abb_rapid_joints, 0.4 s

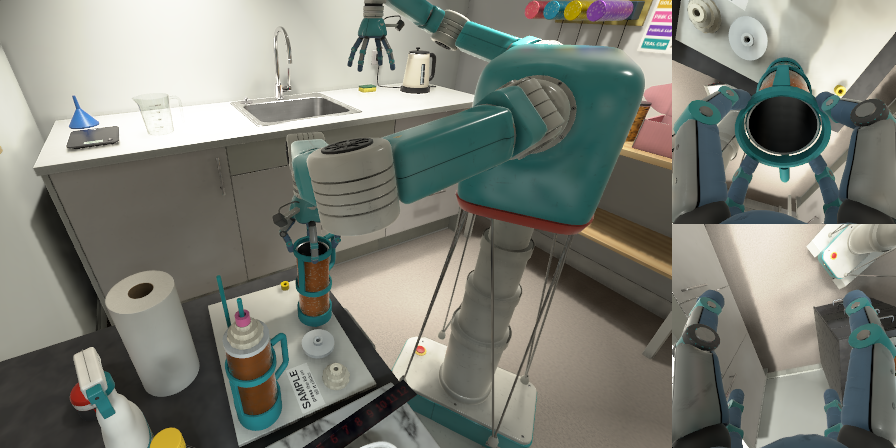R joints 93 45 -52 75 95 -115 -38, 509 -199 503, 0 0 -100, 0 100 0, 126, tips 0 -73 123, 72 0 123, 0 72 123, -72 0 123. L joints 46 79 -57 119 -99 80 89, 366 365 215, -2 0 -100, 78 63 -2, 77, tips 0 45 122, 47 0 123, 0 -46 123, -44 0 122. Torso joints 488. Base. Camera 3 889 662, 43 -74 -53, -87 -50 0
T_ROB_R: MoveAbsJ [93.3,45.2,-52.3,75.3,94.6,-115.1,-37.5], vmax, fine, tool0;
T_ROB_R: g_MoveTo 126.1;
T_ROB_R: Set_thumb [0.0,-72.6,123.2];
T_ROB_R: Set_index [72.4,0.0,123.3];
T_ROB_R: Set_middle [0.0,72.4,123.3];
T_ROB_R: Set_ring [-72.4,0.0,123.3];
T_ROB_L: MoveAbsJ [46.2,79.3,-57.4,119.1,-98.7,79.6,89.0], vmax, fine, tool0;
T_ROB_L: g_MoveTo 77.3;
T_ROB_L: Set_thumb [0.0,45.1,122.4];
T_ROB_L: Set_index [46.8,0.0,122.7];
T_ROB_L: Set_middle [0.0,-45.6,122.7];
T_ROB_L: Set_ring [-44.0,0.0,122.4];
Set_torso [487.9];
Set_base [0.0,0.0,0.0];

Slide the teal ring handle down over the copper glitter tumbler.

T_ROB_R: MoveAbsJ [93.5,44.8,-52.4,74.8,94.4,-115.2,-37.8], vmax, fine, tool0;
T_ROB_L: MoveAbsJ [45.2,78.5,-58.1,117.8,-98.7,78.6,88.0], vmax, fine, tool0;
T_ROB_L: g_MoveTo 62.9;
T_ROB_L: Set_thumb [0.0,12.7,113.0];
T_ROB_L: Set_index [-0.8,0.0,104.0];
T_ROB_L: Set_middle [-1.0,0.3,103.8];
T_ROB_L: Set_ring [1.4,0.0,103.0];
